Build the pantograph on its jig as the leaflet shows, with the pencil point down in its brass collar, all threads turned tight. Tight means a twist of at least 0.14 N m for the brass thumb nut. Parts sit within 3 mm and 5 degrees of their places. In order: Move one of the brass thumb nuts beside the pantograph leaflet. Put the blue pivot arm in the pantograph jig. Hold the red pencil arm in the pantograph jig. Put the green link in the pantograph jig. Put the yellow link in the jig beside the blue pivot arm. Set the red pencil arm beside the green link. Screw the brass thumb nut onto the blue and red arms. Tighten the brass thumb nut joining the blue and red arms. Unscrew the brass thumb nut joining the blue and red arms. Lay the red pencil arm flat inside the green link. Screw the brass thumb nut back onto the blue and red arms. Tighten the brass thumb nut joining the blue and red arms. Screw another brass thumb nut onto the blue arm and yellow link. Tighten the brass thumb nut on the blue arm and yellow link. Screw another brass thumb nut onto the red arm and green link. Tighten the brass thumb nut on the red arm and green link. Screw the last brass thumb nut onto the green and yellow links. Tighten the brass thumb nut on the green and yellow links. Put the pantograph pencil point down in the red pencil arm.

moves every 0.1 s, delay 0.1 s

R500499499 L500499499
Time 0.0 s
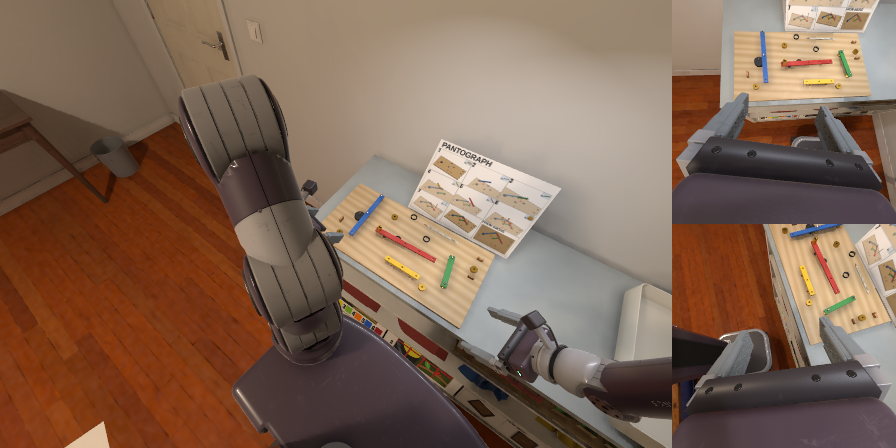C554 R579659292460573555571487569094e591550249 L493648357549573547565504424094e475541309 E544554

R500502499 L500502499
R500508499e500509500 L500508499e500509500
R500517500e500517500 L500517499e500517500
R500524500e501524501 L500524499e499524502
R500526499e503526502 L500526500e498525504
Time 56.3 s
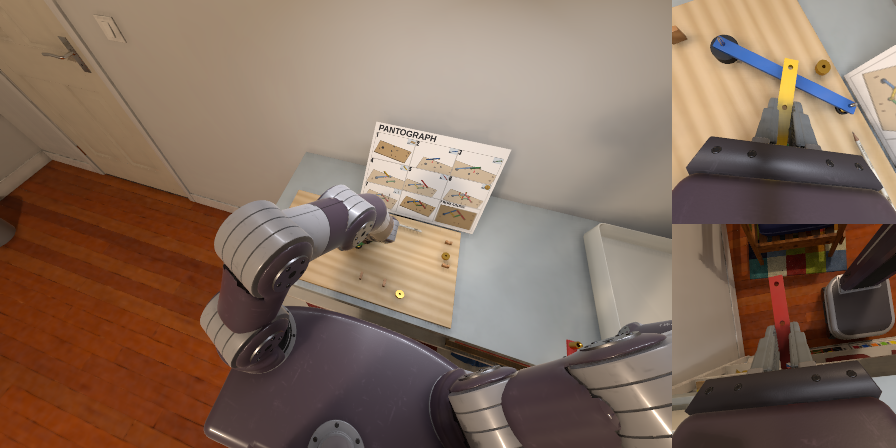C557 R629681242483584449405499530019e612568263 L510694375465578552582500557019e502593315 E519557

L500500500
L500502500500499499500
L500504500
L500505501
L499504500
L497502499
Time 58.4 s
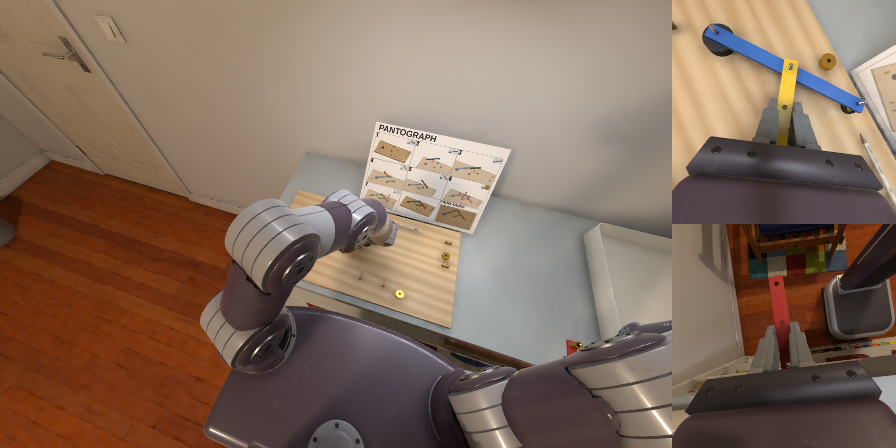C557 R629681242483584449405499530019e612568263 L510699376465578552582499557020e503598316 E519557

hold
hold
R493499510503492500500 L499500499499500500515
R487500521505482501500 L499498499
R480501533507473501500 L498489500
R476502541509468502500 L497478501
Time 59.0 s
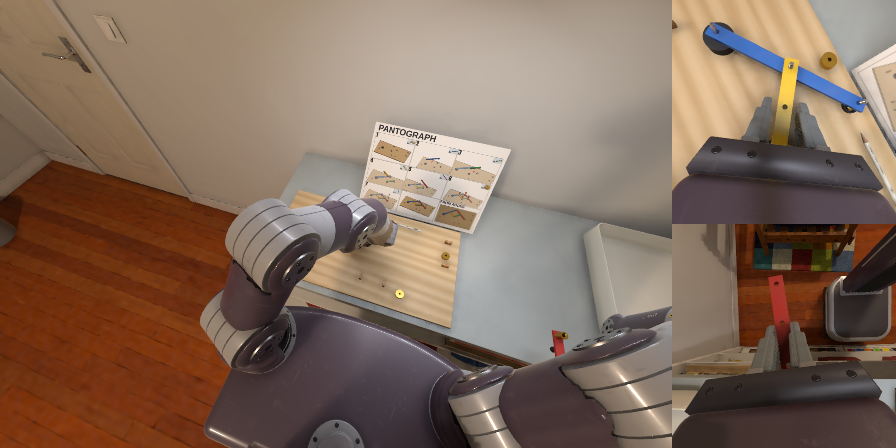C557 R625681248491586450401498514019e609567266 L510699375464578551582500557035e503598316 E519557

R473502545510464502500 L488470501500498500500
R472503545509463503500 L476470501500494500500
R472503546508463503500 L461476503500490500500
R473502546508463503500 L448483505500486500500
R472502547508462502500 L442487506500484500500
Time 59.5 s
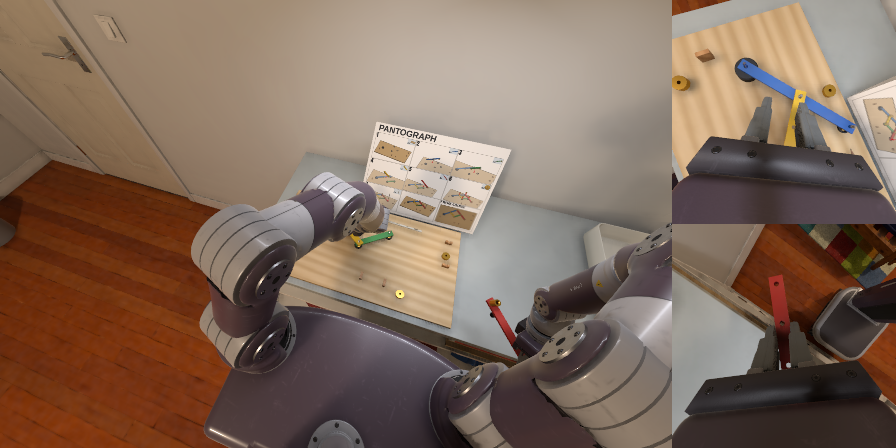C557 R612683271516592465413496450019e593562279 L498686376460579548576499565035e498586315 E519557

R471502547507462502500e479498507 L442488506500484501500e474492506
R471502546506462502500 L444488505500485501500
R471502547506461501500 L448489504500486501500
R471502547506461500500 L457491503500489501500
R471501547506461500500 L468493502501492501500
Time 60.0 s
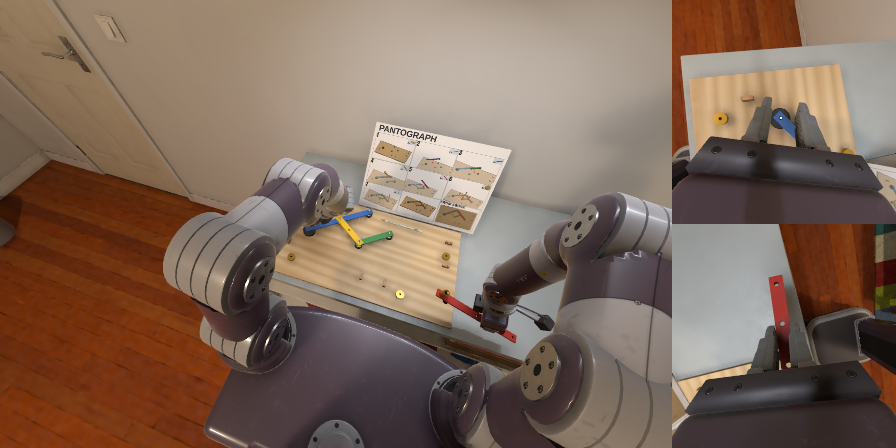C557 R598684295529595491465502406019e576562285 L470681379449579535557500582035e485581318 E519557

R471501546505462500500 L482495501501495501500
R471501547505462500500
R471501546505461499500
R470500546506461499500 L501499499500500500500
R469499546506461498500
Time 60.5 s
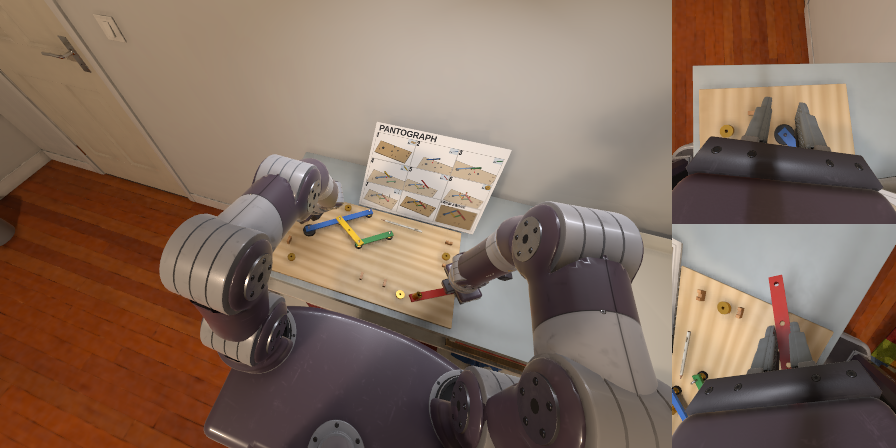C557 R583686318527595518532509406019e564565285 L464679379447578533552500585035e481580319 E519557

R469499546506461497500
R469500546506462497500
R469500546506462497500
R469499545507461497500
R470499543507462497500
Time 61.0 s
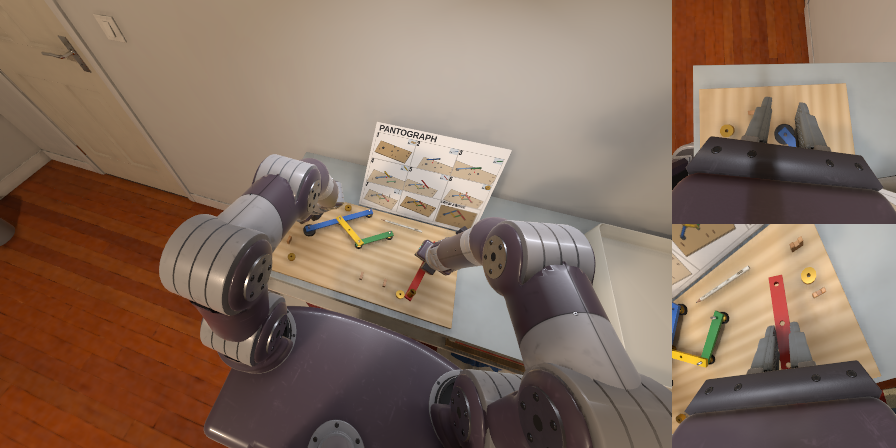C557 R567687342511591540585513449019e558572285 L464679379447578533552499585035e481580319 E519557

R472498537507467497500
R476498532507472497500e499516507
R478498531508473498500
R473499538509468497500
R470499543510464496500e501517527
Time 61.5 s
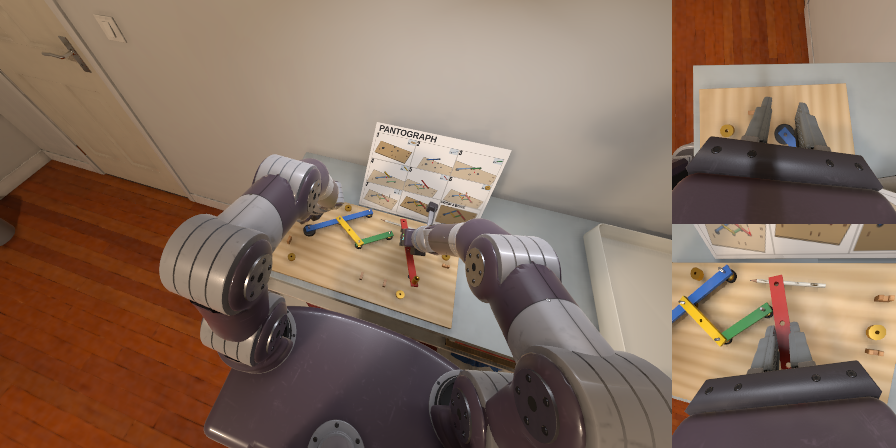C557 R553688360490586550599510503019e557583287 L464679379447578533552499585035e481580319 E519557

R469499542510463496500
R471500539511466497500
R479510528508475498500
R488519515505485499500
R496516506
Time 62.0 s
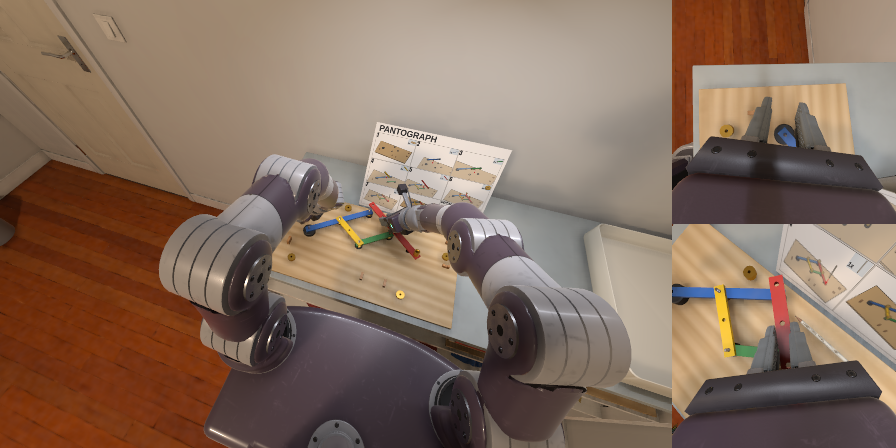C557 R539691378466580550583501555019e557593300 L464679379447578533552499585035e481580318 E519557

R500508501
R501502500501500500500
R501501499
hold
hold
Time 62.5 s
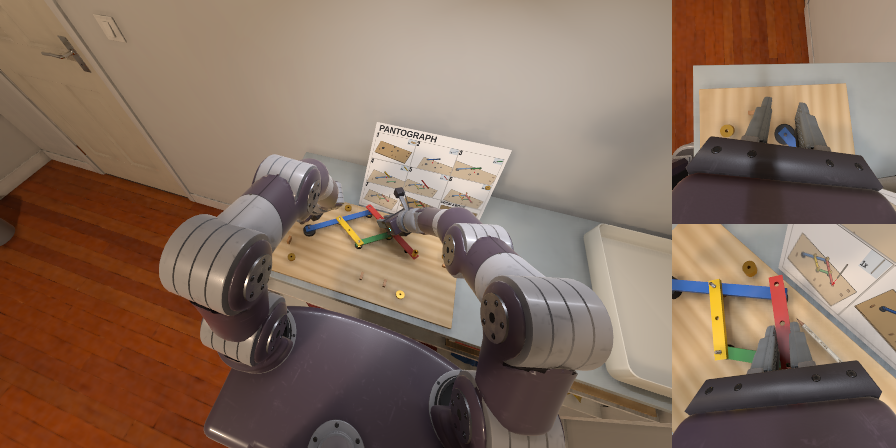C557 R538695379465579550582500558019e558599302 L464679379447578533552499585035e481580319 E519557

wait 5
R500500498
R499501498
R499503499
R500505500
R500504499
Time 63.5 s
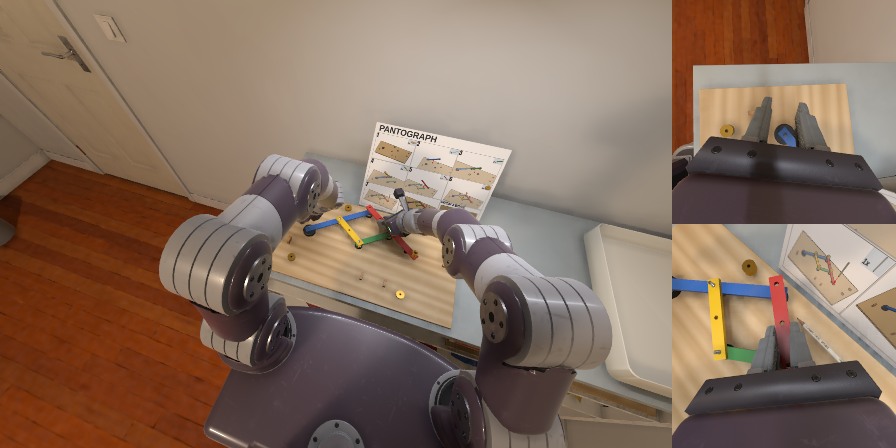C557 R538696379465579550582500558019e557600302 L464679379447578533552499585035e481580319 E519557

R499502498 L501499499
R499500497
hold
R501500498
R502500499
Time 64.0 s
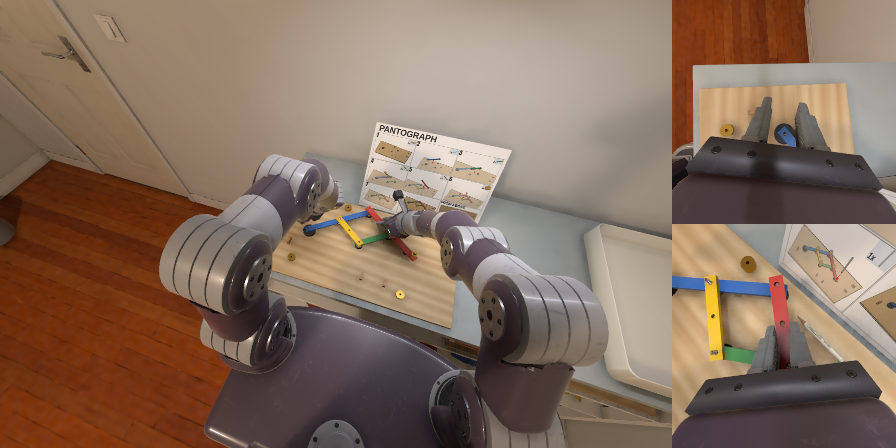C557 R537697378465579550582500557019e557601301 L464679379447578533552499585035e481580319 E519557

R501500500
hold
hold
R500500499
R500502499
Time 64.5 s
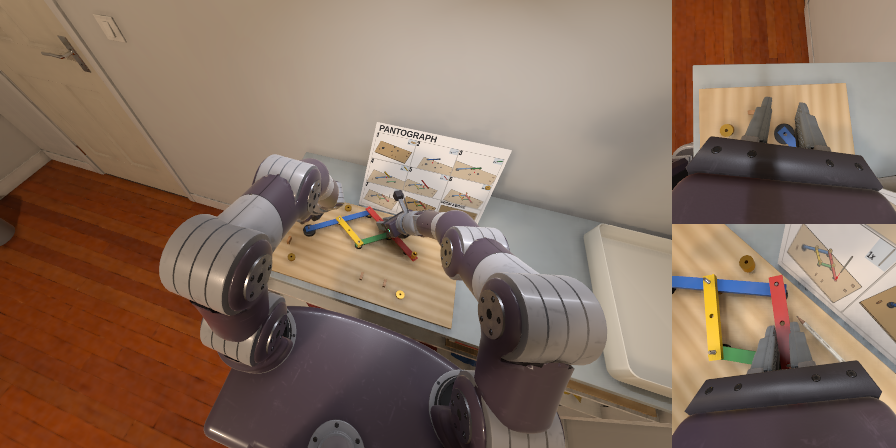C557 R538698379465579550582500558019e557602302 L464679379447578533552499585035e481580319 E519557

R500503499
R500503499
R500503499
R500502498
R500501498
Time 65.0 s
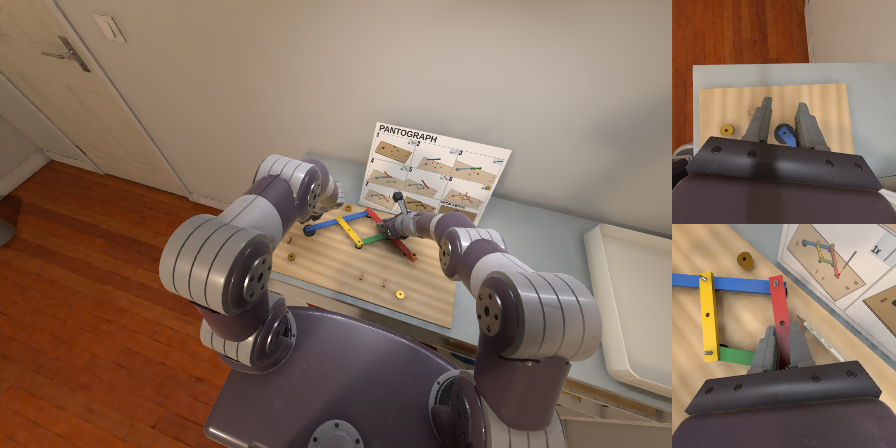C557 R538700379465579550582500558019e557603302 L464679379447578533552499585035e481580319 E519557

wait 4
R500500499
hold
hold
R500500499500500501515 L503500500504493497500
R500498499 L506501502507485493503
R500488499 L510502504510477490500
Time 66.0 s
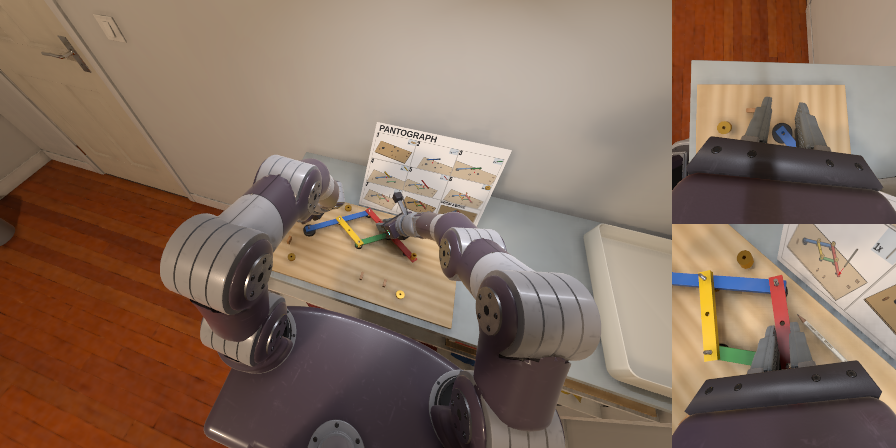C557 R538700379464579550582501558019e558604302 L465680379447579532546495589035e482580319 E519557

R502476498501501500500 L512502505513472488500
R514469494500504500500 L513503505514469487500
R529470488500507500500 L513503504514468487503
R544477482500510500500 L514503505514468488500
R554485478500513500500 L515503506514468488500
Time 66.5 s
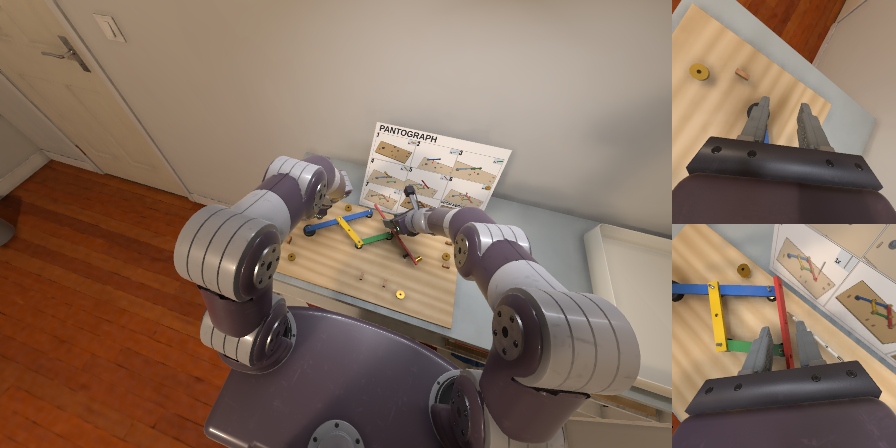C557 R546688375468579553586500552034e560594298 L471682382450583524492468594041e484584322 E519557

R559488477500514500500e521480485 L514503506514468488500e502506504
R559489477499514500500 L514502506514468488503
R557489477499514499500 L514503506513467489500
R554491477499514499500 L514504505512467489500
R545490481500512499500 L513503505512467489500
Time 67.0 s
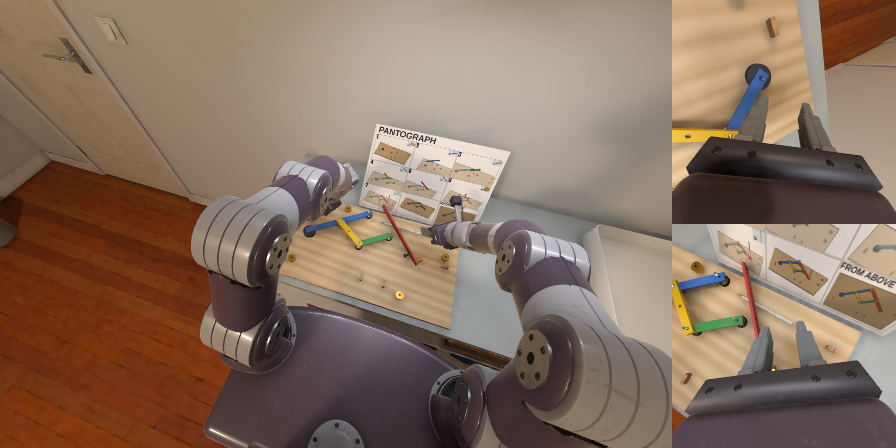C557 R575684364481579559596501529034e570586289 L478685386456588517435455562044e485590325 E519557

R534493485500509500500 L513502506511466490503
R519496492 L513503506511466490500
R507498497 L514503506511466490500
L514503506510466490500
L514503506510465490503
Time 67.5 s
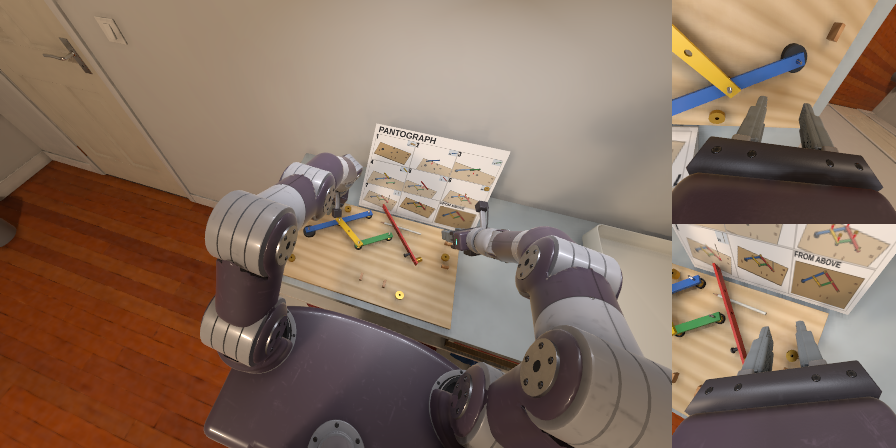C557 R587682360487579560598501519034e575584284 L485687389464592511407463502047e486594329 E519557

L513503506509465491500
L513503506508465491500
L514503506508465491500
L514503506508465492500
L514502507507465492500
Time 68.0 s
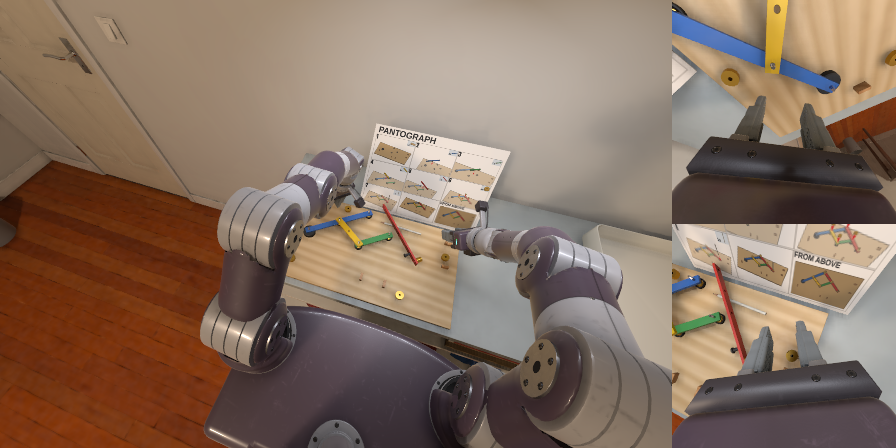C557 R587682360487579560598501519034e575583284 L492689393474596506422482440050e487598332 E519557

L514503507506464492503
L514503507505464492500
L514503506505464492500
L514502506504464492500
L515502506504464492500
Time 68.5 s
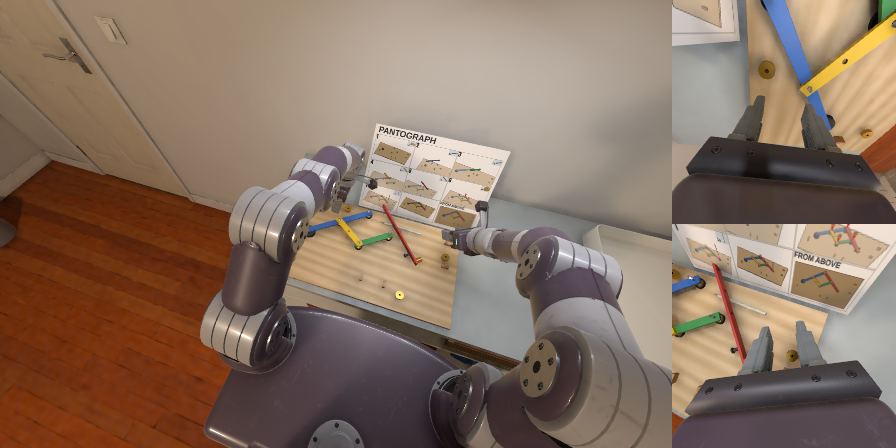C557 R587682360487579560598501519034e575583284 L500691397485599503473498404053e489600338 E519557

L515502507503464492500
L514502507502464493500
L512502506501468494500
L510502504501474494500
L506501502501484496500
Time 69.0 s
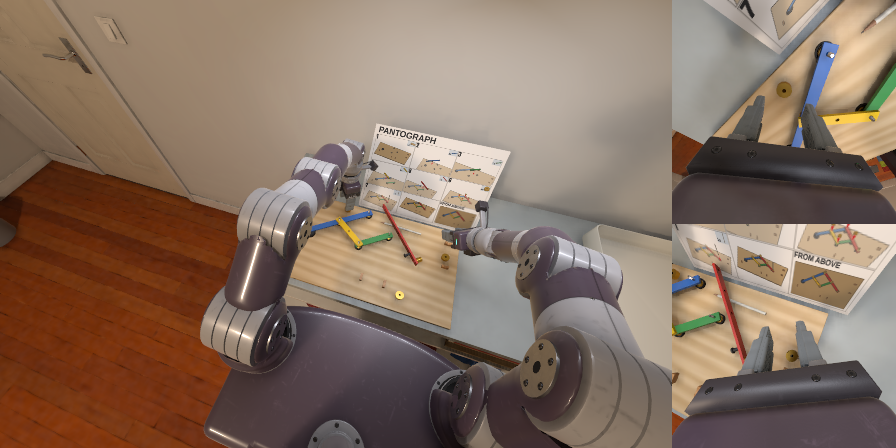C557 R587682360487579560598501519034e575583284 L507693401496600501534502406053e490603341 E519557

L503499501500493498500
L501499500500498499500
L500499499
hold
L500499499500500500500
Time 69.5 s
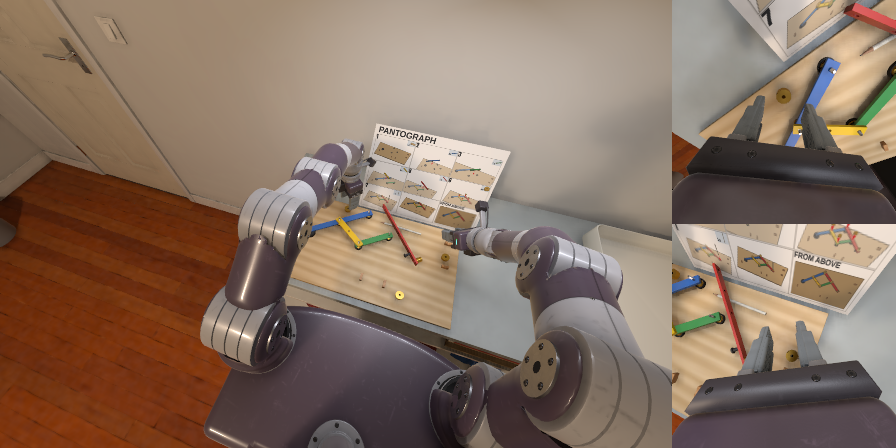C557 R587682360487579560598501519034e575583284 L508693401499600501545501410053e489603342 E519557

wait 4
R499499499
hold
R499498499
hold
hold
hold
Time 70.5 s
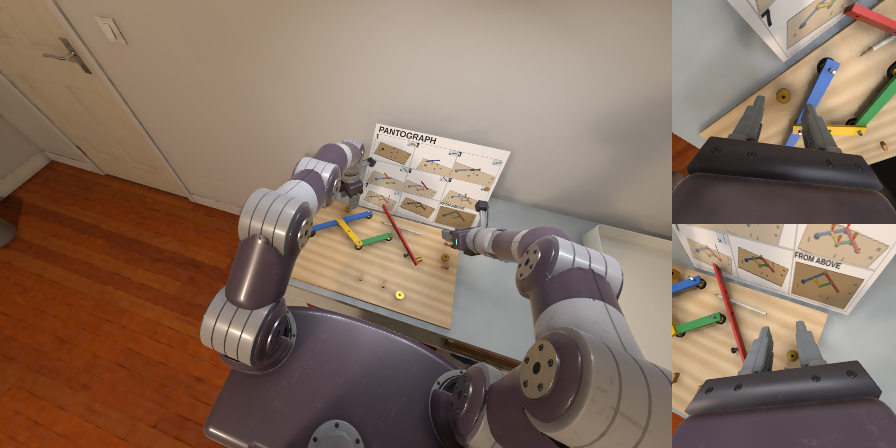C557 R587682360487579560598501519034e574583284 L508693401499600501545501411053e489604342 E519557

L499507499501500500488e501502503
L498515499e502505505
L498519499500499500500e503508507
L499519499e503510506
L499517499e503509506
L499515499501500500500e502508505
